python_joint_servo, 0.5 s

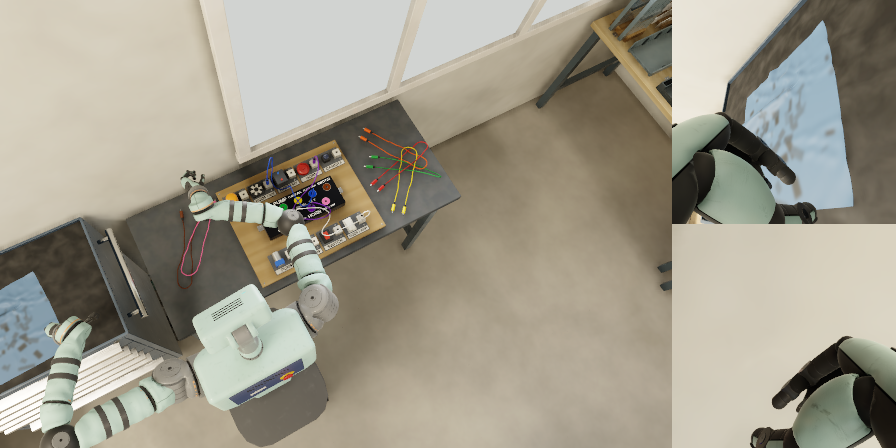R joints 79 30 -55 80 39 -88 30, 691 -84 1051, 58 -59 -55, 74 67 6, 11, tips 13 23 104, 13 56 105, 5 37 63. L joints 62 123 -57 130 97 -90 98, 361 500 1062, -16 20 -97, -77 -64 0, 10, tips 13 -24 104, 13 -56 105, 5 -36 62. Torso joints 243. Base. Camera -149 -45 2694, 26 -22 -94, -48 -88 7
right.servo_j([1.381, 0.515, -0.957, 1.404, 0.677, -1.528, 0.526])
right.gripper.move(0.011)
right.move_thumb(0.013, 0.023, 0.104)
right.move_index(0.013, 0.056, 0.105)
right.move_middle(0.005, 0.037, 0.063)
left.servo_j([1.090, 2.140, -1.003, 2.263, 1.692, -1.572, 1.709])
left.gripper.move(0.010)
left.move_thumb(0.013, -0.024, 0.104)
left.move_index(0.013, -0.056, 0.105)
left.move_middle(0.005, -0.036, 0.062)
torso.move(0.243)
base.move(0.000, 0.000, 0.000)

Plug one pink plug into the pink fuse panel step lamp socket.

right.servo_j([1.355, 0.422, -0.896, 1.348, 0.828, -1.711, 0.665])
right.move_index(0.013, 0.056, 0.106)
left.servo_j([1.090, 2.138, -1.003, 2.264, 1.692, -1.573, 1.711])
left.move_thumb(0.013, -0.023, 0.104)
left.move_middle(0.005, -0.036, 0.063)
